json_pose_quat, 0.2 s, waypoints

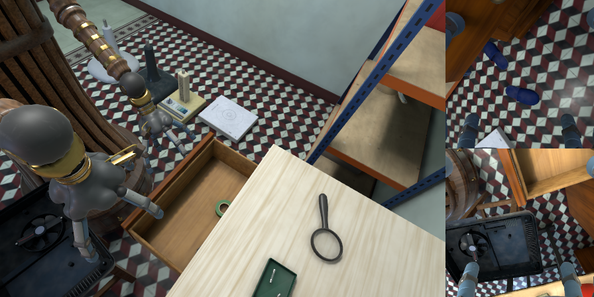R 570 -131 248, 4 6 -100, 44 -90 -4, 195, tips 0 -110 179, 109 0 179, 0 109 179, -109 0 179. L 468 170 24, 58 -7 -81, -11 -99 0, 195, tips 0 109 179, 98 1 182, 0 -110 179, -110 0 179. Camera 856 -187 808, -25 51 -82, 82 56 10
{"right": {"position": [0.570, -0.131, 0.248], "rotation": [0.027, -0.974, -0.224, -0.025], "gripper": 0.195, "thumb": [0.000, -0.110, 0.179], "index": [0.109, 0.000, 0.179], "middle": [0.000, 0.109, 0.179], "ring": [-0.109, 0.000, 0.179]}, "left": {"position": [0.468, 0.170, 0.024], "rotation": [0.018, 0.950, -0.052, 0.307], "gripper": 0.195, "thumb": [0.000, 0.109, 0.179], "index": [0.098, 0.001, 0.182], "middle": [0.000, -0.110, 0.179], "ring": [-0.110, 0.000, 0.179]}}

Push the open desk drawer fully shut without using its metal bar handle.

{"right": {"position": [0.572, -0.131, 0.247], "rotation": [0.027, -0.974, -0.224, -0.024]}, "left": {"position": [0.526, 0.170, 0.022], "rotation": [0.017, 0.949, -0.052, 0.310], "index": [0.117, -0.001, 0.176], "middle": [0.000, -0.109, 0.179]}}
